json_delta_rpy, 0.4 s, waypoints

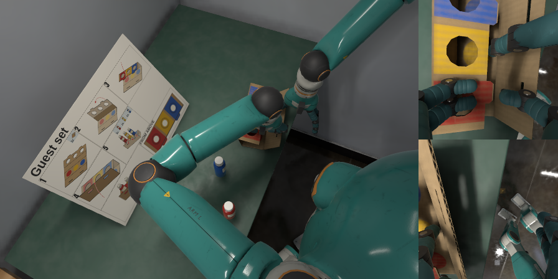R 387 -121 10, -3 13 -99, -76 -65 -6, 126, tips 0 -75 145, 12 73 147, -12 74 147. L 411 -28 33, 15 -17 -97, -75 -66 0, 26, tips 0 22 129, 12 -21 131, -12 -21 131. Base. Camera 138 277 828, 39 -18 -90, -57 -82 -8

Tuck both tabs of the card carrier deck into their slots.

{"right": {"position": {"x": -0.2, "y": -0.2, "z": -2.8}, "rotation": {"roll": -0.8, "pitch": 0.9, "yaw": -0.1}, "thumb": {"thumb_x": 0.0, "thumb_y": 2.9, "thumb_z": 1.2}, "index": {"index_x": 0.0, "index_y": 0.3, "index_z": -0.1}, "middle": {"middle_x": 0.0, "middle_y": -0.1, "middle_z": 0.0}}, "left": {"position": {"x": 5.6, "y": 4.1, "z": 15.4}, "rotation": {"roll": -0.2, "pitch": 0.3, "yaw": -0.1}, "grip": 0.21, "thumb": {"thumb_x": 0.0, "thumb_y": -0.1, "thumb_z": 0.0}, "index": {"index_x": 0.0, "index_y": 0.2, "index_z": 0.7}, "middle": {"middle_x": 0.0, "middle_y": 1.0, "middle_z": 0.0}}, "base": {"forward": -0.2, "left": 0.2, "turn_left": 0.0}}
